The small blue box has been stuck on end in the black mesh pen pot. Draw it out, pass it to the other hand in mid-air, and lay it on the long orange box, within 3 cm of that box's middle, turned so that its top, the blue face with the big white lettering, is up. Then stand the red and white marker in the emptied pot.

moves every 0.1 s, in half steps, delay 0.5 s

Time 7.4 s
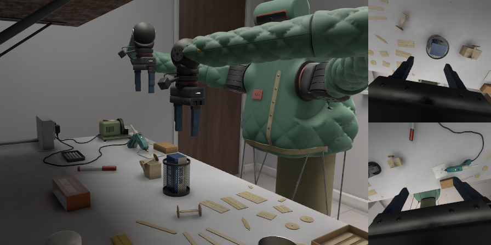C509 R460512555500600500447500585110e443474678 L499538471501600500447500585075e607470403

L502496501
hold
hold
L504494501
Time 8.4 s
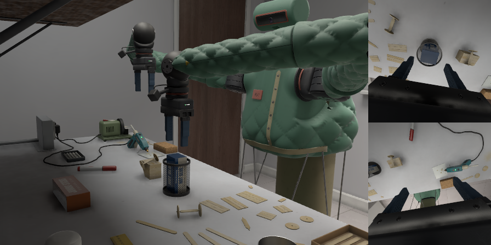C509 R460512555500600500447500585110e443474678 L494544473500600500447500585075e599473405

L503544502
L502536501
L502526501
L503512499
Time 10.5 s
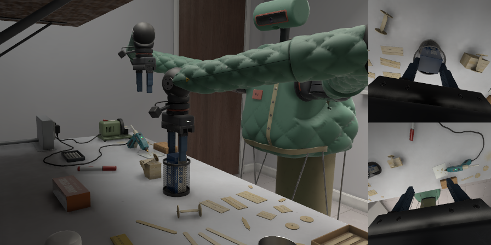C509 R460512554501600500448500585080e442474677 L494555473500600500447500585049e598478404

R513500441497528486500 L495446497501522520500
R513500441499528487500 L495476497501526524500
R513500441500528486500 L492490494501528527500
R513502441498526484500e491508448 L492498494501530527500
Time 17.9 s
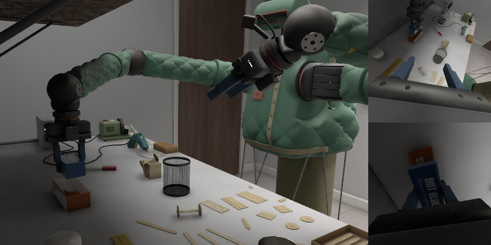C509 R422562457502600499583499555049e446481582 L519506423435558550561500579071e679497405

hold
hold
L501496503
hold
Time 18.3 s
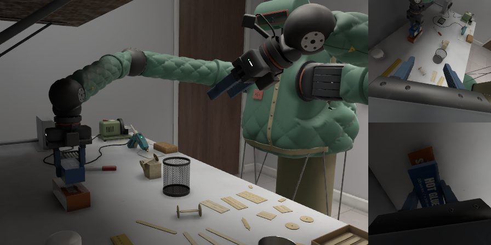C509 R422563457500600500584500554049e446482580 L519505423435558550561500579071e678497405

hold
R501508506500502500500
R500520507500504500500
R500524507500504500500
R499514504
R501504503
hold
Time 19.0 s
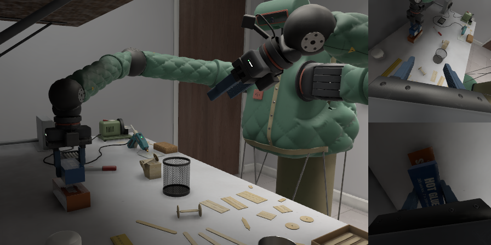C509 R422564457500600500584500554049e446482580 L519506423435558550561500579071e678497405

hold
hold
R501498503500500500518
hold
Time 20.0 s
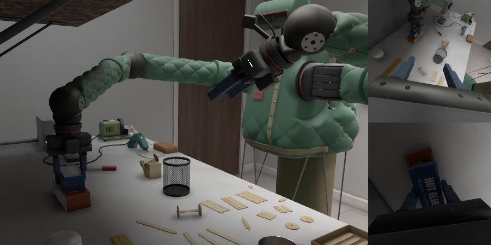C509 R421569458500600500585500553066e446484580 L519506423435558550561500579071e678497405

R506404530500490500500
R512430558500478500500
R519462584500468500500e479478568
R520484600500462500500e475488582
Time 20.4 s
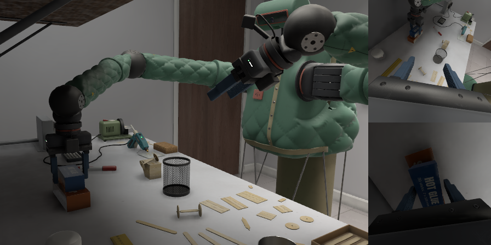C509 R421567458500600500585500553067e446483581 L519506423435558550561500579071e678497405

R521490603501460498500e476496583
R521494603501460498500e480498585
R522494601501460498500
R524494602501460498500
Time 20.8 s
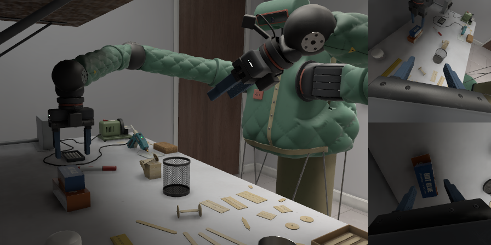C509 R423550464500600500581500559067e444474589 L519506423435557550561500579071e678497405

R522494604501460498500
R520496604500460500500
R520498600500462500500
R520512590501462498500e496512567
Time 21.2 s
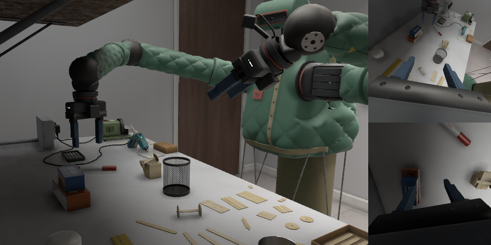C509 R427548484499600500562501579067e439470609 L519506423435558550561500579071e679497405

R516532573501462498500
R512564551501460498500
R506584528501464498500
R502580511500472500500
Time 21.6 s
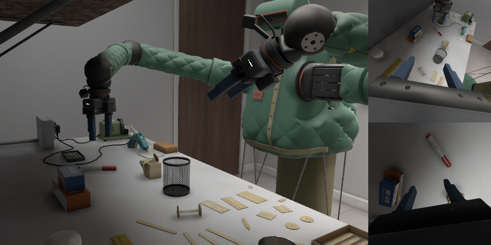C509 R431547504499600500537501593067e437470630 L519506423435557550561500579071e678497405

R501562506500480500500e494532484
R502534504 L502496504
R502508504500496500500
hold
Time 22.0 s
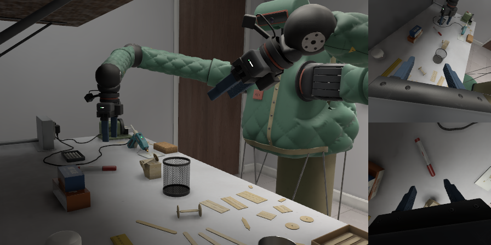C509 R435554520500600500510501600067e436473644 L519505423435557550561500579071e678497405

R501496503 L501496503
hold
hold
R500498500
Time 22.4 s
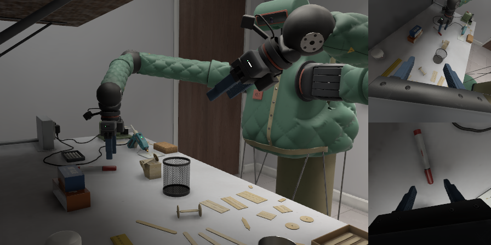C509 R435568521500600500494500600067e435480644 L519506423435558550561500579071e678497405

R500498500
hold
hold
R498516503500502500478
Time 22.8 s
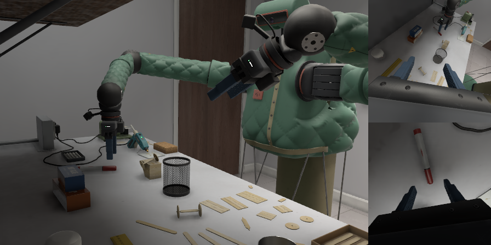C509 R435568521500600500494500600067e435480644 L519506423435558550561500579071e678497405

R495534504
R496546502500502500500
R499546502
R501538503
R501526503
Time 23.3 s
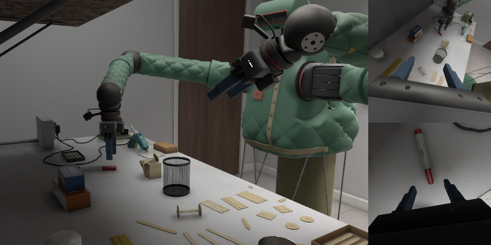C509 R435568521500600500494500600067e435480644 L519506423435558550561500579071e678497405

R501512503
hold
hold
hold
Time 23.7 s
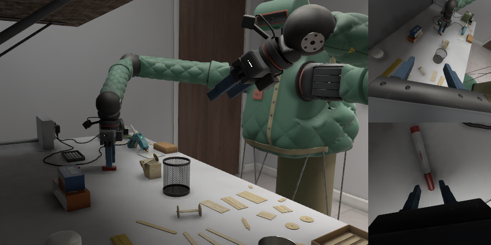C509 R434577521500600500495500600045e434484642 L519506423435558550561500579071e678497405

hold
R501498503500500500460
R501498503500500500460
R502496501500500500460
R502496501
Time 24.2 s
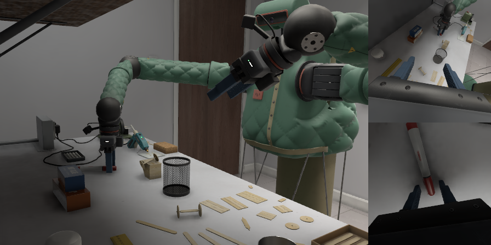C509 R434581521500600500495500600045e434487642 L519506423435558550561500579071e678497405

R501496503499500502475
R501498503
R501494503500500500500
R506474499500500493500
R509448497501500488500e501486491
R515420496499500483500e502478489
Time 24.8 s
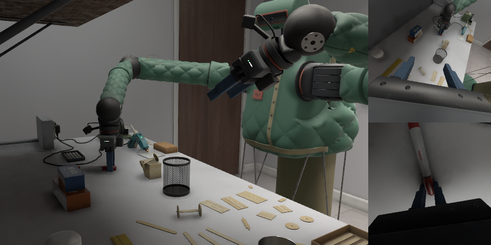C509 R434580521500600500495500600019e434487642 L519506423435558550561500579071e678497405

R519398493501500477500e503476492
R522388493500500474500e502480489
R523386491502500472500e502480489
R528388487503500471500e502484479
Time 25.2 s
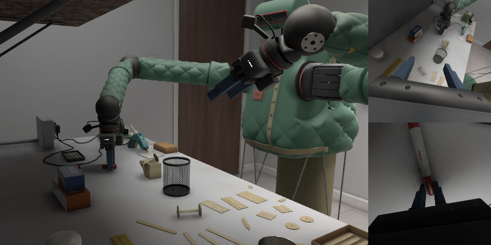C509 R435578520503600500495500600019e434486642 L519506423435558550561500579071e678497405

R538390479502500468500e501488469
R554410469502500465500e499498454
R566426458501500462500e498510446
R580450448502500461500e496522433
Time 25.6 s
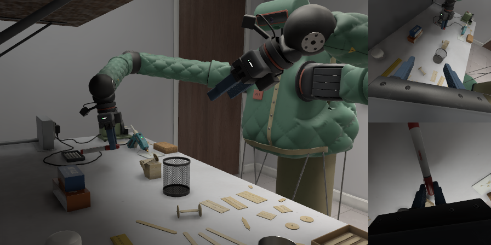C509 R438557519518598501495500600019e435480643 L519506423435557550561500579071e678497405

R588468443502500461500e497532428
R593478439502500461500e498542427
R593482439500502460500e499550425
R591482438502502461500e502550425
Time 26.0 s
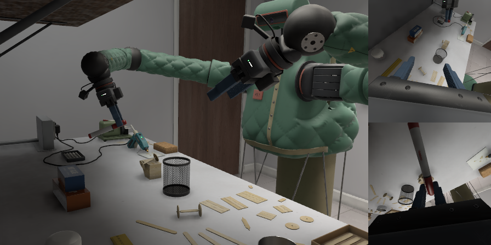C509 R447537513541591502495500600019e435476640 L519506423435558550561500579071e678497405

R594482438502500461500e505556424
R595482436500500460500e508560416
R590482437499502461500e509564425
R590480440501502462500e513564422 Le488494497
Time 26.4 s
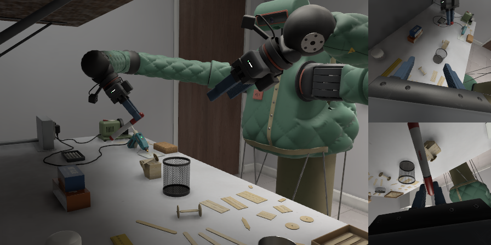C509 R465530500564577503495500600019e435481627 L519506422435558550561500579071e678497405

R586482442501500462500e516562425
R571486451502500468500 Le491508496
R552486465501502477500
R527488484499502487500
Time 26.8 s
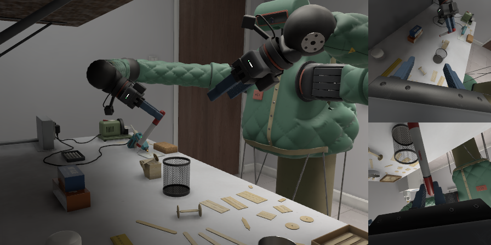C509 R484527487583556504496500600019e435490614 L519506422435558550561500579071e678497405

R510496499
R501496503
hold
R502502501
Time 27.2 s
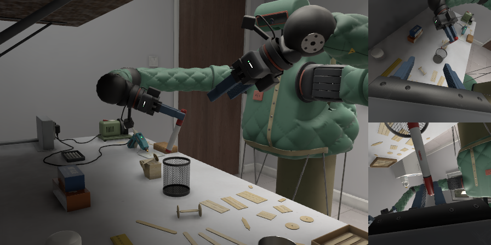C509 R501524475594534504496499600019e438501600 L519506422435557550561500579071e678498405

R502522501
R501550503
R501578503
R501596503e509556487 L501496503
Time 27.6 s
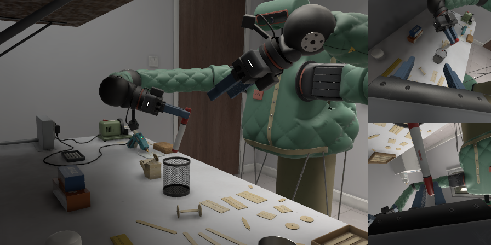C509 R503523473595531503496500600019e439503598 L519506423435558550561500579071e678497405

R501594503e510552485
R501574503e510546485
R502554504e509536487
R502534504e507522486
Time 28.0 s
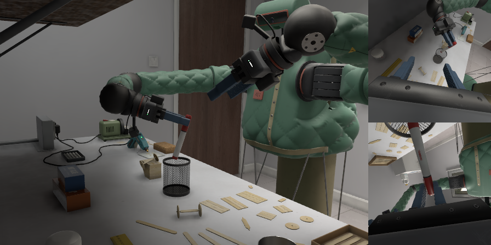C509 R503530473595531503496500600019e439506598 L519506422435558550561500579071e678497405

R501514503
hold
hold
hold
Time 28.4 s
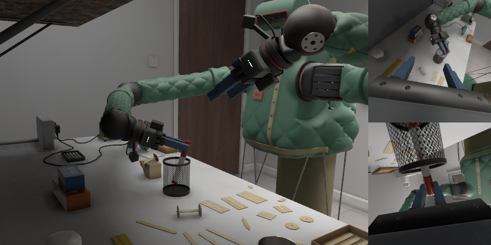C509 R503549473595530503496500600019e440516597 L519506422435558550561500579071e678497405

hold
hold
R501494503
hold
R501496503
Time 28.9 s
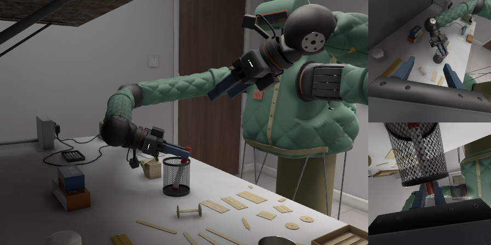C509 R503552473595531503496500600019e440518597 L519506422435558550561500579071e678497405

hold
hold
R501496503500500500531
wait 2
R501498503
hold
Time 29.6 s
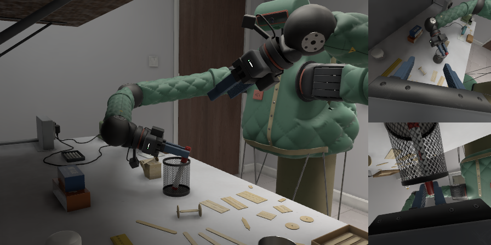C509 R503552473595531503496500600019e440518597 L519506422435558550561500579071e678497405

hold
R489488502
R468474501
R446456505
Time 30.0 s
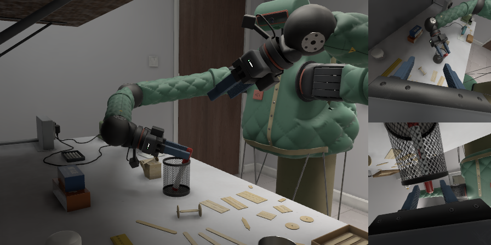C509 R503552473595531503496500600050e440518597 L519506422435558550561500579071e678497405

R432440515
R428426529e492466516
R434418542e489460524
R447426544e491468525
R459440537e494480520
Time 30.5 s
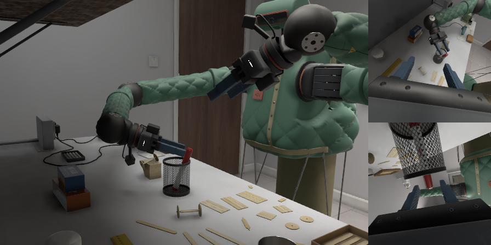C509 R498549473595531503496500600050e440517597 L519506422435558550561500579071e678497405

R475460524e498488503
R489480512
hold
hold
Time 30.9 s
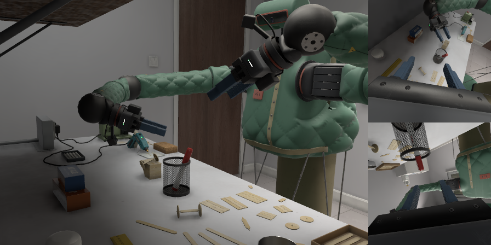C509 R484534479595531503497500600050e438510603 L519506423435558550561500579071e678497405

hold
hold
R501498503
hold
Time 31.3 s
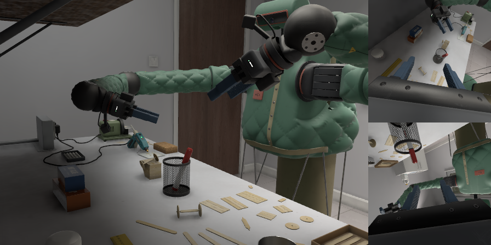C509 R480528483595531503496500600050e436505608 L519506422435558550561500579071e679497405

R501498503
hold
hold
hold
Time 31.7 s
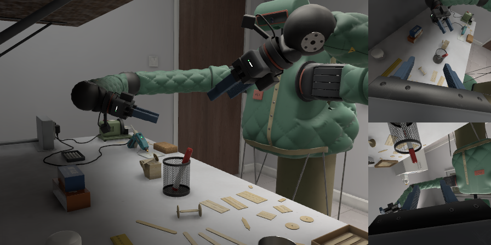C509 R480528483595531503496500600050e436505608 L519506423435558550561500579071e678497405

hold
hold
hold
hold
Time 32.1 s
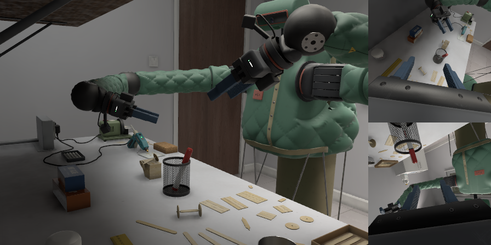C509 R480528483595531504496500600050e436505608 L519506422435558550561500579071e678497405

done
